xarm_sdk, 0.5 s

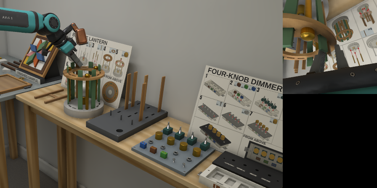R 697 -151 207, 53 -30 -79, 49 87 0, 24. Camera -409 -1043 619, 83 42 -36, 47 -88 7
arm.set_servo_cartesian([696.9, -151.4, 206.8, -179.8, 37.6, 151.1])
arm.set_gripper_position(185)

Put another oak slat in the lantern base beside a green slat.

arm.set_servo_cartesian([702.1, -168.7, 246.3, -179.7, 37.6, 152.1])
